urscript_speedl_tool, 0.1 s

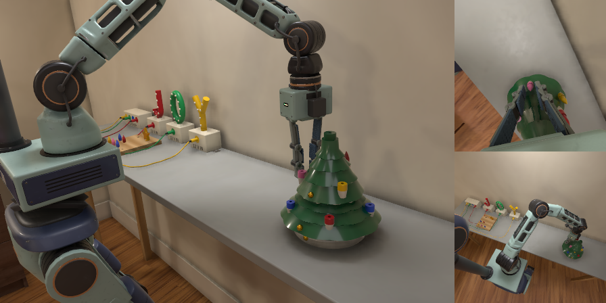R 152 324 784, 0 100 0, 93 0 38, 26. Base. Camera 438, -3 32 95, 100 8 0

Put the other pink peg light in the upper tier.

speedl(in_tool([0.082, -0.034, -0.194, 0.00, 0.00, -0.10]), a=5)
rq_move(208)
set_base([0.000, 0.000, 0.00])
